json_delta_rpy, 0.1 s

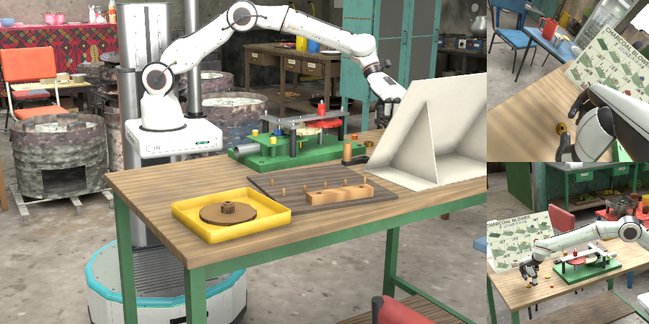R 492 669 4, 0 -1 -100, 97 24 0, 20, tips 24 37 155, 24 96 157, 9 62 105, -14 57 94, -31 55 85. Base. Camera 1936 -417 440, -89 34 -29, 36 93 -1

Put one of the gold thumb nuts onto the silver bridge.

{"arm": {"position": {"x": -0.6, "y": 0.2, "z": -8.5}, "rotation": {"roll": 0.1, "pitch": 0.2, "yaw": 0.0}, "grip": 0.11, "index": {"index_x": -0.1, "index_y": -1.3, "index_z": 0.0}}}
